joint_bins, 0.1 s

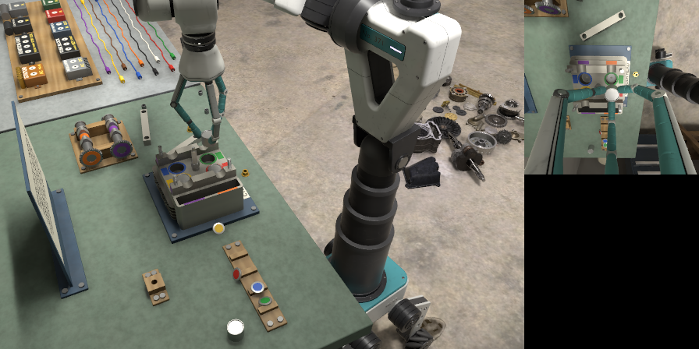R joints 116 52 -100 119 -74 91 105, 392 -151 157, 0 0 -100, -78 63 0, 24, tips 0 -18 199, 16 10 199, -16 10 199. Torso joints 330. Camera 760 571 777, -42 -60 -68, -82 57 0

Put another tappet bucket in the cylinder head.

126 128 127 129 125 126 128 14 128 128 128 128 128 128 128 128 128 128
